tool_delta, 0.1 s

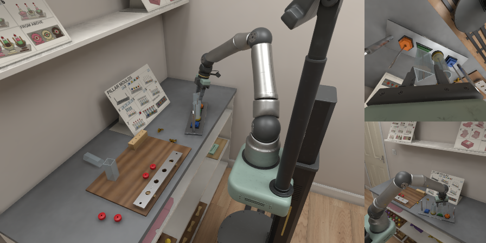R 65 712 1295, -24 97 -9, 33 0 -94, 46. Camera 1671, -3 57 82, 100 5 0

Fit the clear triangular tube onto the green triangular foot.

R505500516500500500490
